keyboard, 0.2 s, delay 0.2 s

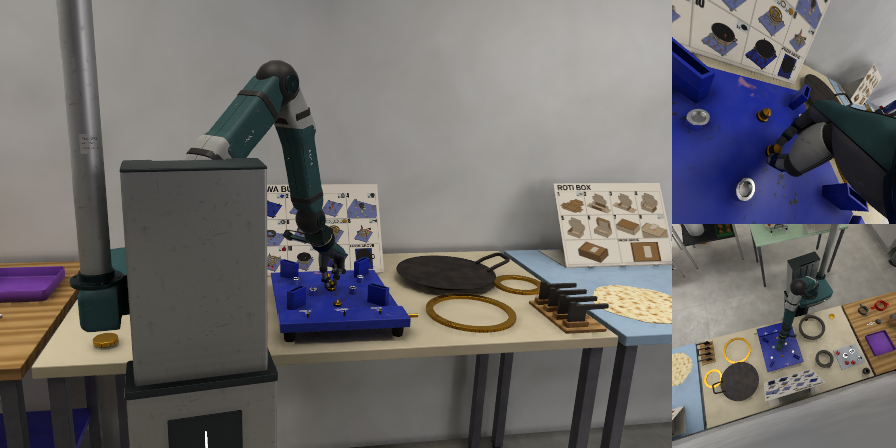R 5 580 1532, 0 100 0, 62 0 79, 9, tips 17 30 124, 16 62 126, 6 45 69. Base. Camera 1464, 1 26 97, 100 -3 0

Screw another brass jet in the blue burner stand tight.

> x9 thumb -1 4 -1 index 2 -5 -1
